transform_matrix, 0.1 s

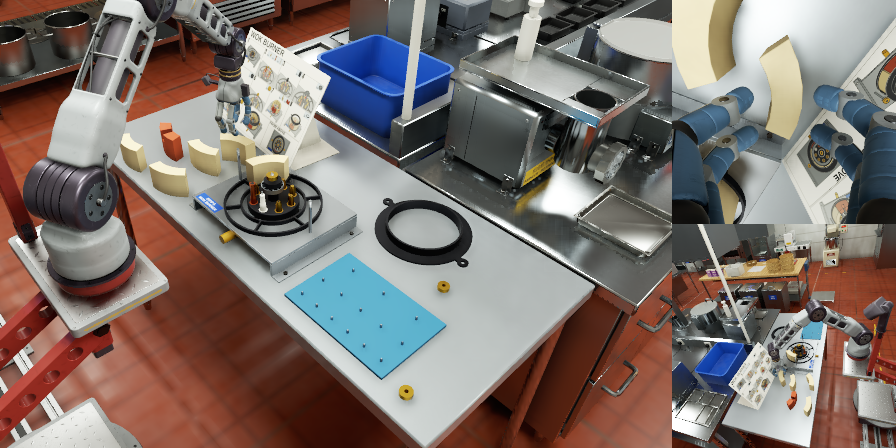R 826 286 121, 0 0 -100, 89 45 0, 47, tips 18 -31 147, 18 32 146, -18 31 146, -18 -31 146. Base. Camera 31 -988 1012, 52 55 -65, 74 -67 3
matrix: -0.454 0.891 -0.002 0.826 0.891 0.454 -0.002 0.286 -0.001 -0.002 -1.000 0.121; gripper: 0.047; thumb: 0.018 -0.031 0.147; index: 0.018 0.032 0.146; middle: -0.018 0.031 0.146; ring: -0.018 -0.031 0.146
base: 0.000 0.000 0.000

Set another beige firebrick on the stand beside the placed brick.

matrix: -0.464 0.886 -0.004 0.826 0.886 0.464 -0.004 0.286 -0.001 -0.005 -1.000 0.115; middle: -0.018 0.032 0.146
